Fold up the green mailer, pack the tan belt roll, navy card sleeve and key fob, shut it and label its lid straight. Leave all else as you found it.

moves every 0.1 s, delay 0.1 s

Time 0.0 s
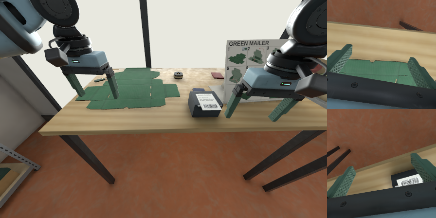C541 R564553306500600499400501510110e623512258 L450548327500600500401500511110e390511281 E506541

hold
R500498500 L500498500
R500493500e500505504 L500493500e500505504
R500487499e500505506 L500486499e501505506
R500482500e499500505 L500482500e502499505
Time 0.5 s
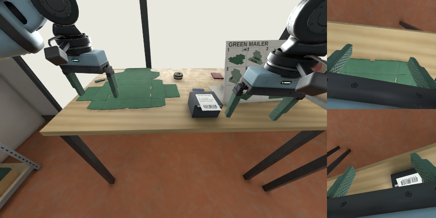C541 R564552306500600499400500510110e623514260 L450548328500600500401500511110e390514282 E506541

R500477500e498495504 L500477500e504495504
R500474500501500500500e496492504 L500474500501500500500e505493504
R500478499e497491503 L500478500e504492503
R500479500e497489502 L500479500e503489502
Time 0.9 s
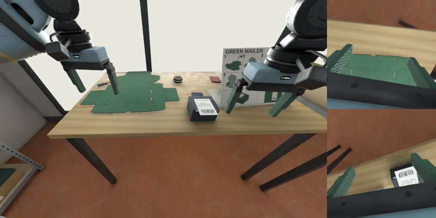C541 R564550309500600500400500510110e622521264 L450546330500600501401500511110e393521287 E506541

R500479500e497487502 L500479500e503486501
R500478500e496485502 L500478500e504485501
R500479500e497486501 L500479500e504486501
R500481500e497487501 L500481500e504487501
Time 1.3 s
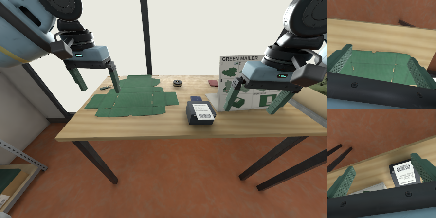C541 R564550311500600501400500510110e621524267 L451546333500600501401500510110e394524290 E506541

R500482500e497489501 L500482500e503488501
R500481500e497488501 L500481500e503486501
R500479500e497485501 L500479500e503482499
R500482500e497486500 L500482500e502483499
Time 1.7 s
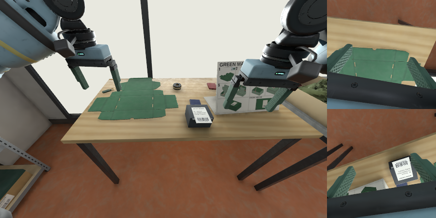C541 R565550313500600501400500510110e620528270 L451546334500600501401500510110e396527292 E506541

R500483500e497487501 L500483500e502483499
R500481500e496487501 L500481500e502480498
R500481500e496486500 L500481500e501481497
R500483500e497485499 L500483500e501481497
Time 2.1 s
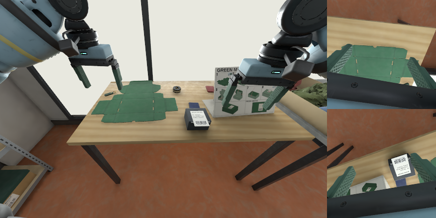C541 R565550316500600500400500510110e619530273 L451546337500600501401500510110e397527294 E506541

R500487501e498483497 L500487501e501481496
R500494501499500500500e499489498 L500494501499500500500e501488497
R500500501 L500500501
R500502500
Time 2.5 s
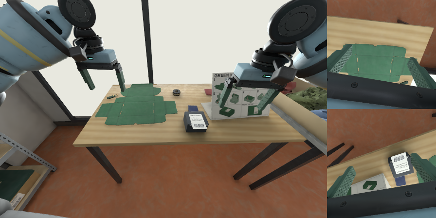C541 R565555319500600500400500510110e619533275 L451550341500600500401500510110e397529296 E506541

hold
L500497499
hold
B501500500
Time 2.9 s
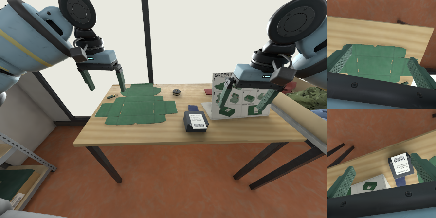C541 R565555319500600500400500510110e618533275 L451550341500600500401500510110e397529296 E506541

B506503502
B515507504
B524512507
B533517510
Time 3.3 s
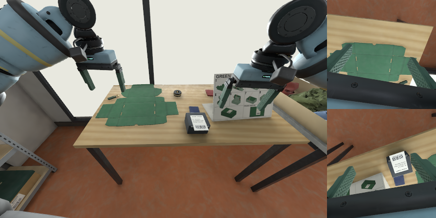C541 R565554319500600500400500510110e619533274 L451550341500600501401500510110e398529296 E506541

B541521512
B548524513
B553526515
B556528517
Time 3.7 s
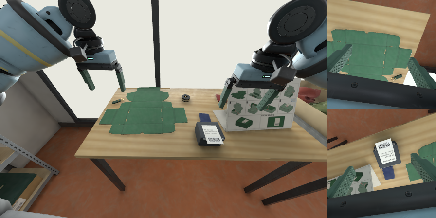C541 R565555319500600500400500510110e618533275 L451550341500600501401500510110e397529296 E506541

B559530518
B561531518
B561531517
B559530517
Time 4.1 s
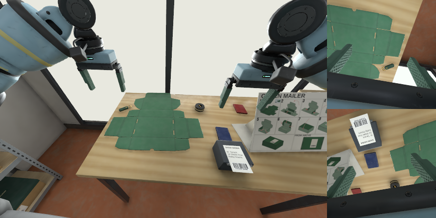C541 R565555319500600500400500510110e620533271 L451550341501600500401500510110e399529293 E506541

B555528516
B551525515
B545523513
B539519511
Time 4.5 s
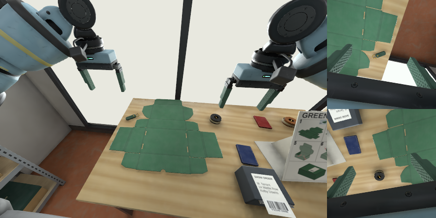C541 R565555319500600499400501510110e619533274 L451550340501600500401501510110e398529295 E506541

B531515509
B522511507
B513507504
hold
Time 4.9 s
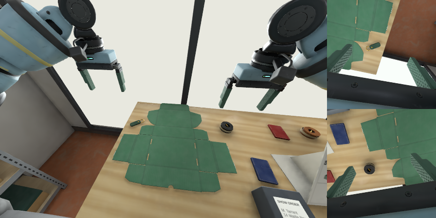C541 R565555319501600499400501510110e619533273 L451550340501600500401501510110e398529294 E506541

hold
hold
hold
hold
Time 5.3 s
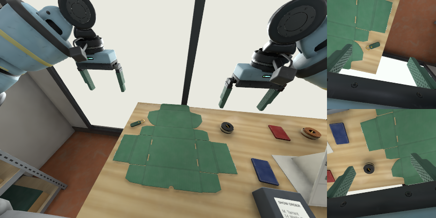C541 R565554319500600500400500510110e618533275 L451550341500600500401500510110e397529296 E506541

hold
hold
hold
R501501500500488500500e504491495 L500502499500512500500e497491496
R502503501501475500500e507483491 L500504498501525500500e492485493
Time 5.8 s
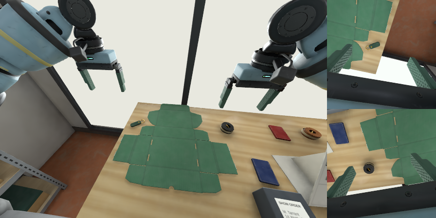C541 R565554319500600500400500510110e618533275 L451550341500600500401500510110e397529296 E506541

R504505501501470500500e508480489 L500505497501530500500e492483491
R504507500501470500500e507481489 L500507497501530500500e493485491
R503508500501470500500e506483490 L500508498500530500500e494493493
R503509500501470500500e505494493 L500511497500530500500e494504497
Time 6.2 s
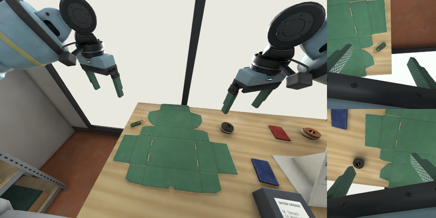C541 R567557319500600501407500464110e622524270 L451553340501600502416500554110e394522292 E506541

R503510501501470500500e504503497 L501511497501529499500e495508499
R503512501501470500500 L500512498501529500500e494508498
R504513500501470499500 L500514498500530500500e495509499
R504513501501471499500 L500515497500530500500e495509499
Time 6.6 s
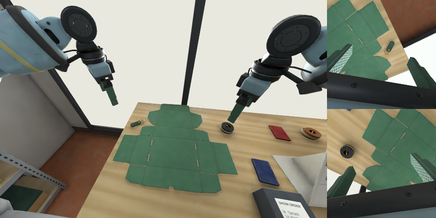C541 R568561320499600501428501431110e623525268 L451557338502600502442499582110e392524291 E506541

R503515501500471500500 L500516497501530500500e494508499
R503516501500470500500 L500517497501530500500
R503515500501470500500 L501517497501529500500
R503517500501470500500 L500518497501529500500
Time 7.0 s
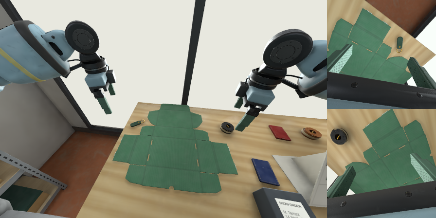C541 R569567320499600502464501407110e625529268 L452564337502600502484498599110e390528291 E506541

R503518500501470499500 L500519498501530500500
R503519501501470499500e504508497 L500520498500530500500
R503519501501471500500e504506496 L500521497500530500500
R503520500501471500500 L500522497501529500500
